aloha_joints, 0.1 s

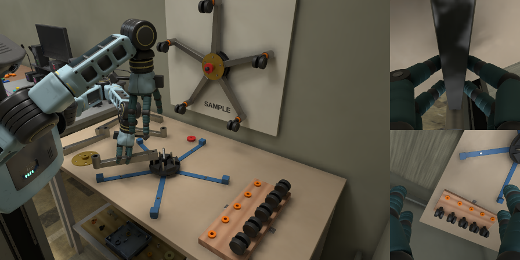R joints 130 -13 -98 28 -54 115 137, 474 35 398, 0 0 -100, 0 100 0, 112, tips 19 -66 131, 19 66 131, -19 66 131, -19 -66 131. L joints 68 88 -69 140 -77 94 -14, 266 270 91, -24 -9 -97, 40 -92 -1, 19, tips 19 17 130, 19 -18 131, -19 -17 131, -19 17 131. Torso joints 622. Base. Camera 711 -611 715, -14 87 -46, 99 15 -1
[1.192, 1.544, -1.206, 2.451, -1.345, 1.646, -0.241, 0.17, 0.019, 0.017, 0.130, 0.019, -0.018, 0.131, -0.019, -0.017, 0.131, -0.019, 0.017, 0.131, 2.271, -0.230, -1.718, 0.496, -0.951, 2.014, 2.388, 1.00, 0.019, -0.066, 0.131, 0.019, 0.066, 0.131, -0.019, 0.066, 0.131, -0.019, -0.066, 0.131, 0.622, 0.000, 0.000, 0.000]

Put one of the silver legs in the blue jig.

[1.175, 1.542, -1.219, 2.451, -1.374, 1.628, -0.242, 0.03, 0.019, -0.014, 0.113, 0.019, 0.026, 0.099, -0.019, 0.027, 0.099, -0.019, -0.025, 0.101, 2.270, -0.230, -1.719, 0.496, -0.951, 2.014, 2.388, 1.00, 0.019, -0.066, 0.131, 0.019, 0.066, 0.131, -0.019, 0.066, 0.131, -0.019, -0.066, 0.131, 0.622, 0.000, 0.000, 0.000]
